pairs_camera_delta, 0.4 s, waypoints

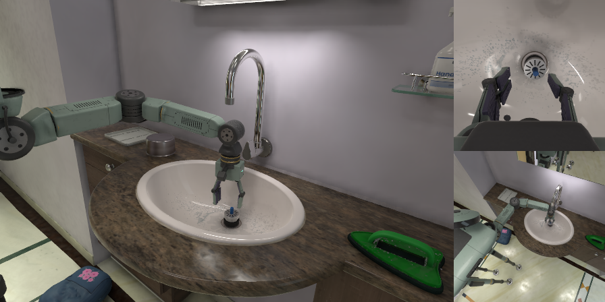R 5 170 953, -4 93 36, 93 16 -32, 71. Base. Camera 1269, 4 -93 -36

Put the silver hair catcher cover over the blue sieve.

position x=-84 y=-41 z=-12 rotation rx=+0.1 ry=+0.0 rz=-0.1 grip=+49 | base forward=+0 left=+0 turn_left=+0.0
